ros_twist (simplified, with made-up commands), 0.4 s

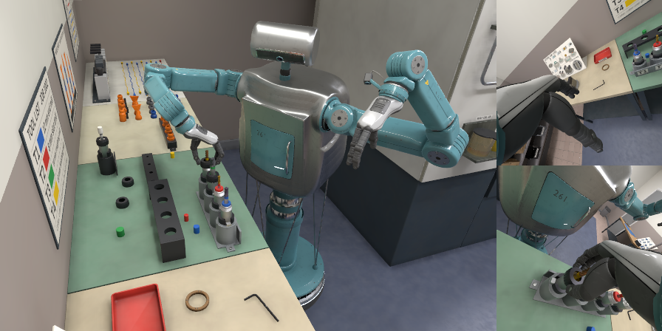R 417 -61 993, 0 0 -100, -69 72 0, 34, tips 15 22 124, 24 71 125, 6 71 125. L 339 411 1181, 0 0 -100, -100 0 0, 96, tips 15 12 123, 21 -106 124, 4 -106 125. Base. Camera 1115 686 1604, -66 -54 -52, -65 76 4

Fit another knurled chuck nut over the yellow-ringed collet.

right_twist: {linear: {x: 0.000, y: 0.000, z: -0.007}, angular: {x: 0.00, y: 0.00, z: -0.11}}
right_gripper: {position: 0.019}
right_thumb: {thumb_x: 0.000, thumb_y: 0.000, thumb_z: 0.000}
right_index: {index_x: 0.000, index_y: -0.003, index_z: -0.001}
right_middle: {middle_x: 0.003, middle_y: -0.003, middle_z: -0.002}
left_twist: {linear: {x: 0.000, y: 0.000, z: 0.000}, angular: {x: 0.00, y: 0.00, z: 0.00}}
left_gripper: {position: 0.096}
left_thumb: {thumb_x: 0.000, thumb_y: 0.000, thumb_z: 0.000}
left_index: {index_x: 0.000, index_y: 0.000, index_z: 0.000}
left_middle: {middle_x: 0.000, middle_y: 0.000, middle_z: 0.000}
cmd_vel: {linear: {x: 0.000, y: 0.000}, angular: {z: 0.000}}
